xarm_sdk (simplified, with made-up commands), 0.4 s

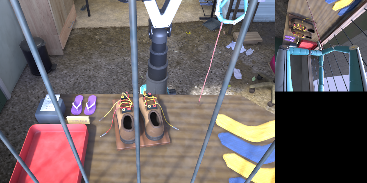R 527 106 1331, 46 -49 -74, 86 3 51, 0, tips 0 -4 166, 6 4 168, -4 2 167. Base. Camera 1298 -304 1835, -69 8 -72, 14 99 -2
arm.set_servo_cartesian([526.5, 105.8, 1330.6, 145.6, 26.0, 75.5])
arm.set_gripper_position(0)
arm.move_thumb(0.0, -3.8, 166.4)
arm.move_index(6.5, 3.5, 167.6)
arm.move_middle(-4.5, 2.4, 167.3)
base.move(0.0, 0.0, 0.0)

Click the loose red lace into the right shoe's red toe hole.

arm.set_servo_cartesian([526.8, 105.7, 1330.7, 145.5, 26.0, 75.5])
arm.set_gripper_position(126)
arm.move_thumb(0.0, 14.8, 153.2)
arm.move_index(-18.7, -11.1, 148.4)
arm.move_middle(19.6, -10.7, 148.5)
base.move(-0.1, 0.0, 0.0)
